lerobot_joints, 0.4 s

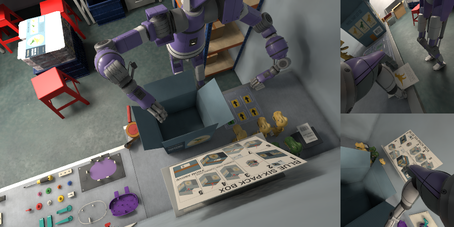R joints 130 75 -87 90 107 -76 -19, 468 -372 1315, 17 0 -99, 81 57 14, 96, tips 15 -36 106, 21 130 107, 4 130 109, -13 131 104. L joints 21 57 -21 69 99 -76 -105, 331 400 815, 0 0 -100, -7 100 0, 82, tips 15 2 124, 21 -95 126, 4 -95 125, -12 -96 121. Torso joints 521. Base. Camera 806 -335 2097, -35 4 -94, 32 94 -8
{"right_j1.pos": 129.8, "right_j2.pos": 75.5, "right_j3.pos": -86.7, "right_j4.pos": 89.8, "right_j5.pos": 106.8, "right_j6.pos": -75.7, "right_j7.pos": -19.0, "right_grip.pos": 100, "right_thumb_x.pos": 14.7, "right_thumb_y.pos": -36.3, "right_thumb_z.pos": 106.2, "right_index_x.pos": 20.9, "right_index_y.pos": 129.6, "right_index_z.pos": 107.0, "right_middle_x.pos": 3.6, "right_middle_y.pos": 130.0, "right_middle_z.pos": 108.6, "right_ring_x.pos": -12.8, "right_ring_y.pos": 131.1, "right_ring_z.pos": 104.4, "left_j1.pos": 21.2, "left_j2.pos": 56.5, "left_j3.pos": -21.3, "left_j4.pos": 68.7, "left_j5.pos": 99.5, "left_j6.pos": -76.3, "left_j7.pos": -104.7, "left_grip.pos": 85, "left_thumb_x.pos": 15.3, "left_thumb_y.pos": 1.6, "left_thumb_z.pos": 124.4, "left_index_x.pos": 21.0, "left_index_y.pos": -94.9, "left_index_z.pos": 125.5, "left_middle_x.pos": 4.1, "left_middle_y.pos": -95.0, "left_middle_z.pos": 125.5, "left_ring_x.pos": -12.1, "left_ring_y.pos": -96.0, "left_ring_z.pos": 121.5, "t1.pos": 520.6, "forward.pos": 0.0, "left.pos": 0.0, "turn_left.pos": 0.0}

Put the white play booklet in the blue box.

{"right_j1.pos": 129.8, "right_j2.pos": 75.4, "right_j3.pos": -86.7, "right_j4.pos": 89.7, "right_j5.pos": 106.8, "right_j6.pos": -75.7, "right_j7.pos": -18.9, "right_grip.pos": 100, "right_thumb_x.pos": 14.6, "right_thumb_y.pos": -35.9, "right_thumb_z.pos": 106.7, "right_index_x.pos": 20.9, "right_index_y.pos": 130.1, "right_index_z.pos": 106.9, "right_middle_x.pos": 3.4, "right_middle_y.pos": 129.5, "right_middle_z.pos": 108.4, "right_ring_x.pos": -13.0, "right_ring_y.pos": 130.7, "right_ring_z.pos": 103.8, "left_j1.pos": 21.5, "left_j2.pos": 56.2, "left_j3.pos": -21.5, "left_j4.pos": 68.1, "left_j5.pos": 99.3, "left_j6.pos": -76.3, "left_j7.pos": -105.0, "left_grip.pos": 79, "left_thumb_x.pos": 15.3, "left_thumb_y.pos": -3.4, "left_thumb_z.pos": 124.4, "left_index_x.pos": 21.0, "left_index_y.pos": -90.9, "left_index_z.pos": 125.5, "left_middle_x.pos": 4.3, "left_middle_y.pos": -90.0, "left_middle_z.pos": 125.2, "left_ring_x.pos": -12.1, "left_ring_y.pos": -91.0, "left_ring_z.pos": 121.5, "t1.pos": 520.5, "forward.pos": -0.1, "left.pos": -0.1, "turn_left.pos": 0.0}
